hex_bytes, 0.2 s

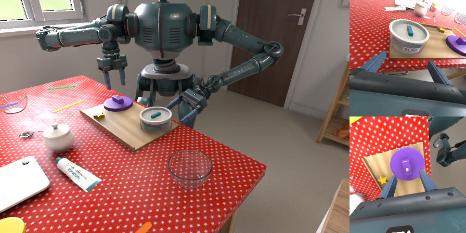R -253 340 869, 1 100 0, 69 -1 72, 60. L 6 418 749, -77 43 -47, -52 -1 85, 110. Base. Camera 1196, 0 50 87, 100 0 0

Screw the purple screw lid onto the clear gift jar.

8167EE9008007FB7F7958800800800800800800000800800800
